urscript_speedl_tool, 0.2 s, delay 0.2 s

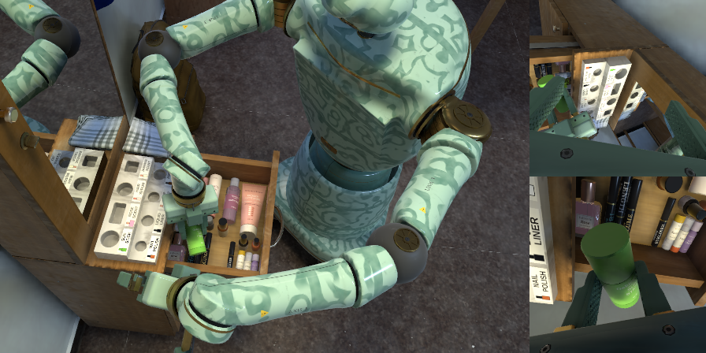R -89 961 428, 2 98 -21, 95 4 31, 36. L -126 775 237, -50 78 36, -83 -56 5, 110. Base. Camera 1133, 7 85 52, 100 -8 0

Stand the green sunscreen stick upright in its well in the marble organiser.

speedl(in_tool([0.024, -0.069, -0.040, 0.27, 0.33, -0.55]), a=5) # right
rq_move(183) # right
speedl(in_tool([0.000, 0.000, 0.000, 0.00, 0.00, 0.00]), a=5) # left
rq_move(0) # left
set_base([0.000, 0.000, 0.00])
